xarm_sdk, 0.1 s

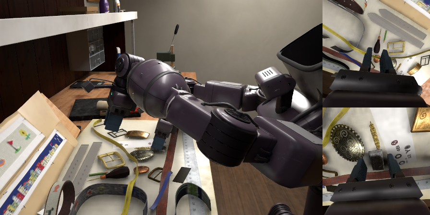R 691 7 60, 33 -1 -94, -2 -100 0, 54. L 804 228 218, 34 12 -93, 35 -94 1, 23. Camera 598 988 532, 8 -94 -32, -100 -8 -1
right.set_servo_cartesian([691.2, 7.1, 60.3, 179.7, -19.2, -1.0])
right.set_gripper_position(488)
left.set_servo_cartesian([804.1, 228.2, 217.7, 179.3, -21.0, 20.8])
left.set_gripper_position(206)

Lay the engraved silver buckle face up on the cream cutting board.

right.set_servo_cartesian([690.5, 6.8, 53.7, 179.7, -19.2, -1.0])
left.set_servo_cartesian([803.9, 228.3, 218.2, 179.3, -21.1, 20.9])
